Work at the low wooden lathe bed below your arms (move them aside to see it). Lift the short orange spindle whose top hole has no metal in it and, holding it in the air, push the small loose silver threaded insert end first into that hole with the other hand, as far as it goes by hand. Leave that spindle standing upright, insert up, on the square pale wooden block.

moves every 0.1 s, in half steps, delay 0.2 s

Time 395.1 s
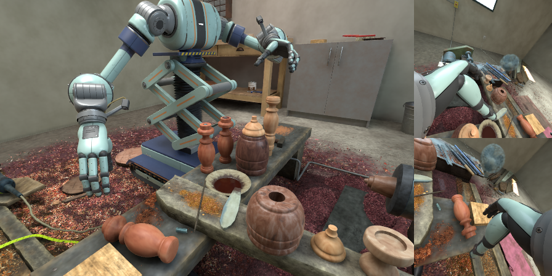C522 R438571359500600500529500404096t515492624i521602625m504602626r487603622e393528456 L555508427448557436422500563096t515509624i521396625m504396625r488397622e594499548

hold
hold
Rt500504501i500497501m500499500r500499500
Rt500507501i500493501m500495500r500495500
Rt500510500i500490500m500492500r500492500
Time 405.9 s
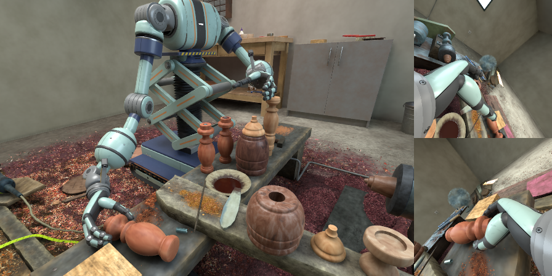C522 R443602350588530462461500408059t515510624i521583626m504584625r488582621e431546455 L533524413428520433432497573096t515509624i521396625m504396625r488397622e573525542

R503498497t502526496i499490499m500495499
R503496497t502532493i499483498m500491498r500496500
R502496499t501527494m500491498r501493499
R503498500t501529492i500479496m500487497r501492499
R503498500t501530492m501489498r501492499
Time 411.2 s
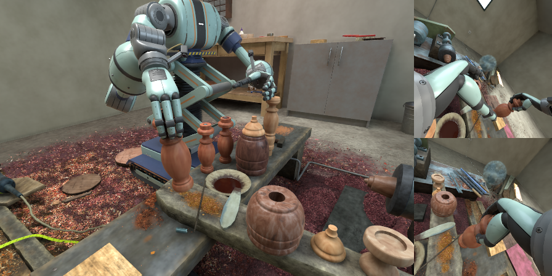C522 R485538360508600502530500404030t515526622i521571624m505572624r487571621e423533433 L533524413428520433432497573096t515509624i521396625m504396625r488397622e573525542

R558468569500474500500
R558468569500476503500
R558466569500476503500
R558466569500474500500
R555468569500474500500
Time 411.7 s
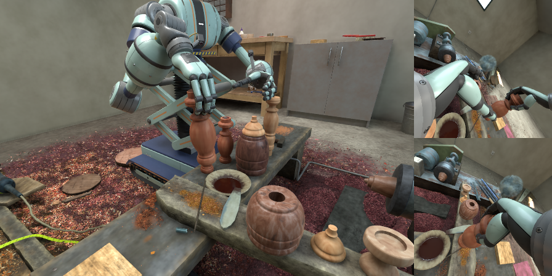C522 R501531378505600503551500414030t515526622i521571624m505572624r487571621e429533431 L533524413428520433432497573096t515509624i521396625m504396625r488397622e573525542

R556468568500474500500e541486475
R558466569500474500500m499496499r501493498e527466458
R550470560501478502500e512454450
R539476548501482502500e510456454
R527482534502486499500e512468468
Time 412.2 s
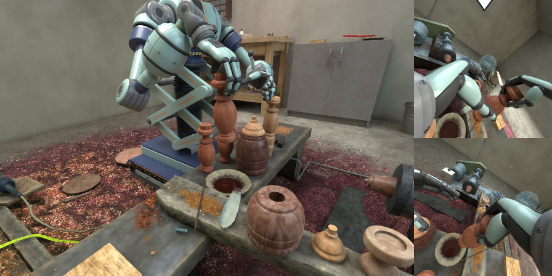C522 R516523397503600504570501429030t516526622i521571624m505572624r487571621e437529425 L533524413428520433432497573096t515509624i521396625m504396625r488397622e573525542

R517486522502492499500e513482481
R506490510e512490489
R501494504
hold
hold
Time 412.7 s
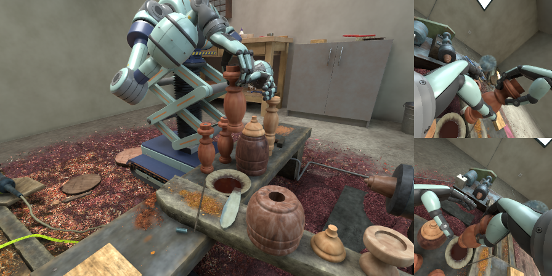C522 R523520405501600505577502437030t516526622i521570624m504571624r487570620e438521417 L533524413428520433432497573096t515509624i521396625m504396625r488397622e573525542

L489498494497500500500
L477502486
L462506475498500501500
L450508464498500501500e462506453
L445510455498500501500
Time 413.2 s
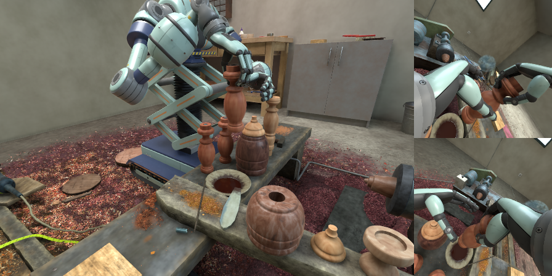C522 R523520405502600505577502437030t516526622i521570624m504571624r487570620e438521417 L530525410428520433432497573096t515509624i521396625m504396625r488397622e571527540

L444510454
L452510460
L461508468e469492461
L473504478e487488469
Rt501521495i499487497 L484500488e497488479
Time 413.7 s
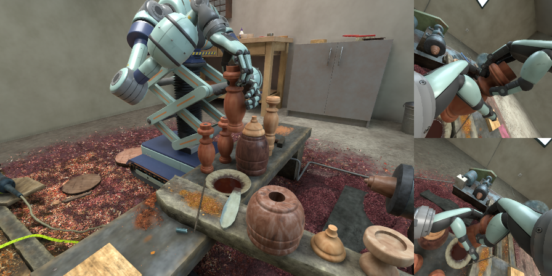C522 R523520405502600505577502437030t516526622i521570624m504571624r487570620e438521417 L517528399428518433432497573096t515509624i521396625m504396625r488397622e558529529

Le501492489
hold
hold
hold
Lt499487501i500505501m500514501r500510501
Lt498476502i501514503r499514502
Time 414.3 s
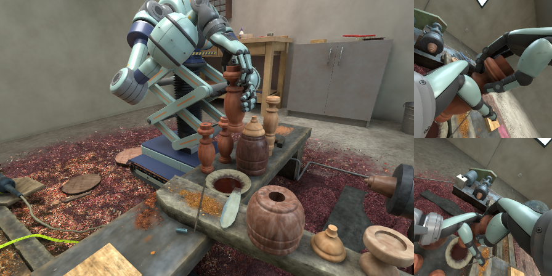C522 R523520405502600505577502437031t516525623i521570624m504571624r487570620e438522417 L515528396428518433432497573096t515509624i521396625m504396625r488397622e556528525

L497498503t497470502i503514503m498510502r496514502
Lt499473500i503514502m499514499r497514501
Lt501476499i501514501m500514499r499513500
Lt504475496i499514500m501513498r501512500
Lt504474494i499514499m501513497r501511500
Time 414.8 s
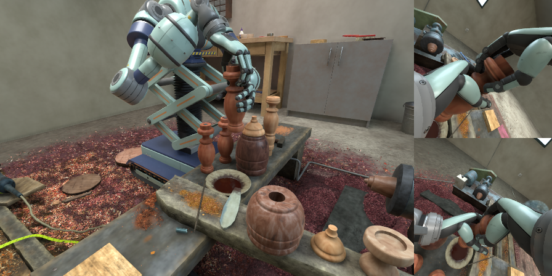C522 R523520405502600505577502437030t516525623i521570624m504571624r487570620e438522417 L514528396428518433432497573052t513479626i524412628m503412627r484414624e556528525

Lt503475493i499514498m500513496r501510499
Lt501474492i499514498m500512496r501511499
Lt498474491i499513497m500510497
Rt500521494i499488497 Lt496474491i499513497m501509498
Lt494473490i499512497m501509497
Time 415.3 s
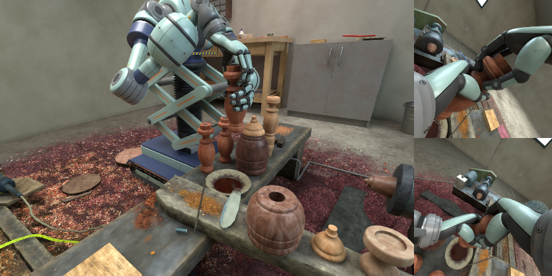C522 R523520405502600505577502437030t515526623i521570624m504572624r487570620e438521417 L514528396428518433432498573017t517465625i522432627m504435622r485424623e555529525

R497498503500500500500t500516496i499491498m500497500r501495499 Lt493473490i500509498m501510496
Rt500505499i500497500m500499500r500498500
Rt500499500i500501500m500501500r500501500 L501500502
hold
Ri500501500m500501500r500501500 Lt505483495
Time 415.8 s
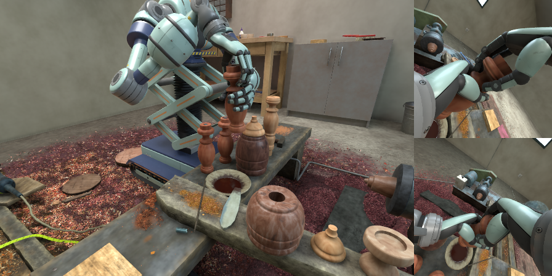C522 R523520405502600505578501437031t515525623i521570624m504572624r487571620e437522417 L514528396428518433431497573011t514467625i521438625m505442620r485424623e555529525

Rt499500500m500501500 Lt507478494
Rt499498500i500502500m500503500r500502500 Lt507475493
Rt499492501i500507501m500507501r501508500 Lt502475492i500504499
Rt499485501i500512501m500511501r501514500 Lt498476492
Rt499484501i499516500m500513501r501517500 Lt494476492
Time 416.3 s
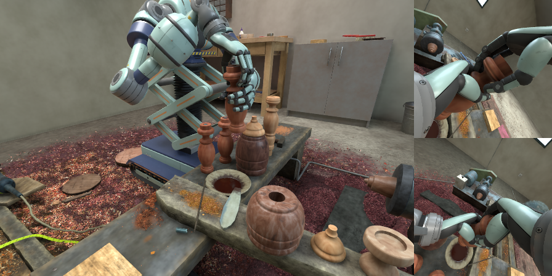C522 R523520405502600505578502437037t516522623i521574624m504574624r487574621e438522417 L514528396428519433431497573010t519467626i522440625m505444620r485426623e555528525

Rt500486501i500514500m500513501r500512501
Rt500489500i500510500m500512500r500509501
Rt500490500i500507500m500510500r500508500
Rm500506500
Rr500503500
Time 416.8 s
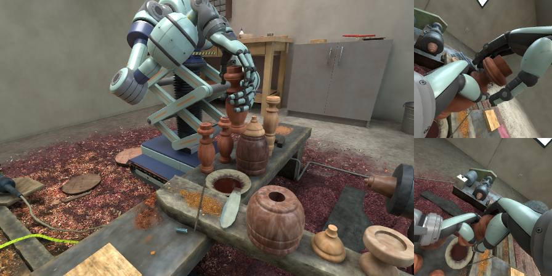C522 R523520405502600505578502437077t515502625i521594625m504593625r488593622e438521417 L515528396428518433431497573009t517465625i521439625m505444620r485425623e555529525

Ri500501500
R498496501
R497488500e505490490
R495474497e503476479
R489454491e498454464
R485438486500498500500e490434455
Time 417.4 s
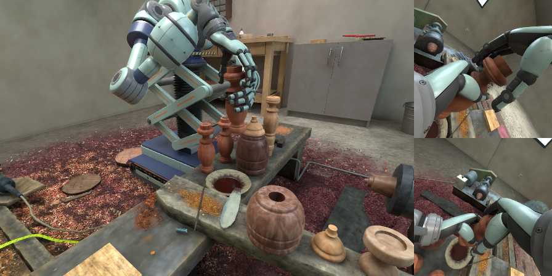C522 R523519405502600505578502437088t514495624i521598625m504598625r488599622e438521416 L514528396428518433432497573009t517465625i521439625m505444620r485425623e555529525

R474434473500496500500e470422457
R460442458502494499500e457434471
R447458443500492497500
R438476429500490497500
R434500427502488499500
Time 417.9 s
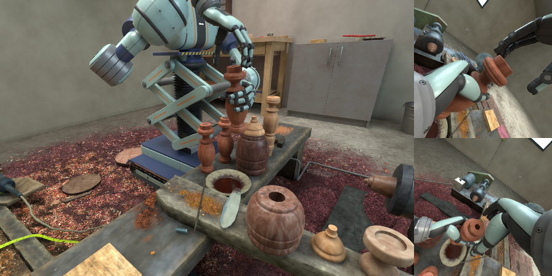C522 R518505398501600505579502439088t515495625i521598625m504598625r488599622e429504407 L514528396428518433432497573009t517465625i521439625m505444620r485425623e555528525

R434524433502488499500
R433548442502488499500
R436566447500488500500
R437574452500488500500
R438576453502488499500
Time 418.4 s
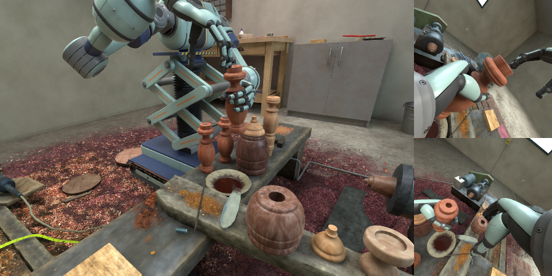C522 R501507380503600507585501448088t515495625i521598625m504598625r488599622e411500412 L514528396428518433432497573009t517465625i521439625m505444620r485425623e555528525

R443580456502488499500
R450586461500488500500
R457594469500488500500
R461598473500488500500
R462600475500488500500
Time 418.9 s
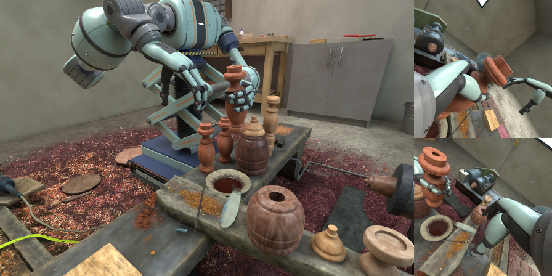C522 R486529367503600509591501458088t515495625i521598625m504598625r488599622e403510422 L514528396428518433432497573009t517465625i521439625m505444620r485425623e555528525

R465598475502488499500
R464598473502488499500
R464598473500488500500
R465598475500488500500
R467598478500490497500
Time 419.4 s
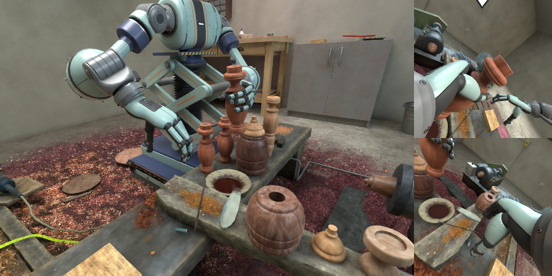C522 R476556360503599511595501468088t514495625i521598625m504598625r488599622e404517427 L514528396428518433432497573009t517465625i521439625m505444620r485425623e555528525

R473594481499492498500
R480590489500494500500
R490580495500496500500
R498572504
R501550504
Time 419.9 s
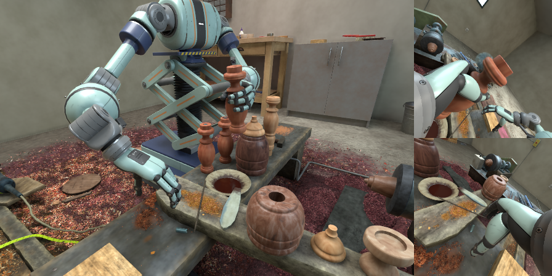C522 R469580354503599512597500476088t514495625i521598625m504598625r488599622e413522426 L514528396428518433432497573009t517465625i521439625m505444620r485425623e555529525

R500532506
R500512503
hold
R498496501
hold
